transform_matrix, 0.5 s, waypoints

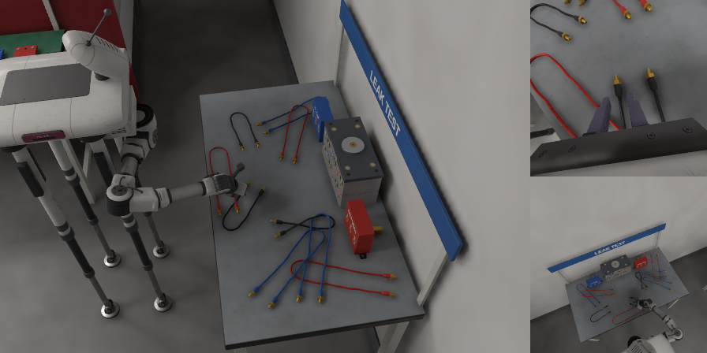R 604 -161 49, 39 52 -76, 81 -59 1, 28. Base. Camera 518 -1439 1621, 9 64 -76, 99 -16 -2
matrix: 0.442 0.810 0.386 0.604 0.624 -0.587 0.516 -0.161 0.644 0.013 -0.765 0.049; gripper: 0.028
base: 0.000 0.000 0.000

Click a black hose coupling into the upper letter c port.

matrix: 0.432 0.818 0.379 0.623 0.633 -0.575 0.518 -0.135 0.642 0.016 -0.767 0.014
